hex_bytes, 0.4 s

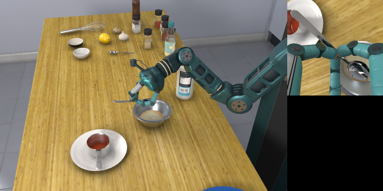R -34 727 916, -56 82 -7, 62 48 62, 1, tips 0 -6 135, 10 6 137, -8 5 136. Camera 1749, 0 61 80, 100 0 0

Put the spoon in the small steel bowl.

7978F88BD88B8977DCFFF8007FC80D800800800800800800
